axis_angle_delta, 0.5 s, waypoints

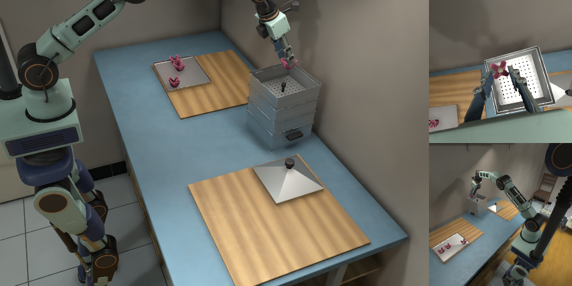R 800 -77 1140, 45 5 -89, 10 -100 0, 43. Base. Camera 118 -1148 1822, 28 71 -65, 93 -37 0

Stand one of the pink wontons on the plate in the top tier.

position: 0.2 0.2 -5.6; rotation: -1.00 0.06 0.04 1.2; gripper: 4.0
base: 0.0 0.0 0.0
